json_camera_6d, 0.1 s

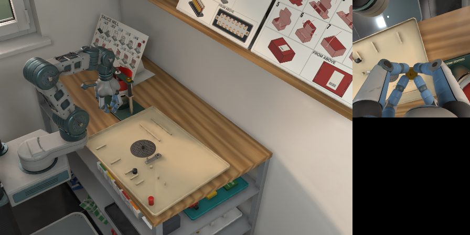R -299 -45 1774, -1 78 62, 42 -56 71, 22, tips 0 -19 157, 20 0 157, 0 22 157, -21 0 157. Base. Camera 1263, 1 -78 -63
{"arm": {"position": [-0.299, -0.045, 1.774], "rotation": [-0.907, -0.270, 0.322, 0.420, -0.564, 0.711], "gripper": 0.022, "thumb": [0.000, -0.019, 0.157], "index": [0.020, 0.000, 0.157], "middle": [0.000, 0.022, 0.157], "ring": [-0.021, 0.000, 0.157]}, "base": [0.000, 0.000, 0.000]}

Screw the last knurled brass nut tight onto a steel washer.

{"arm": {"position": [-0.312, -0.093, 1.802], "rotation": [-0.964, -0.172, 0.201, 0.264, -0.600, 0.755], "gripper": 0.007, "thumb": [0.000, -0.009, 0.152], "index": [0.006, 0.003, 0.150], "middle": [0.000, 0.008, 0.150], "ring": [-0.008, 0.003, 0.151]}, "base": [0.000, 0.000, 0.000]}
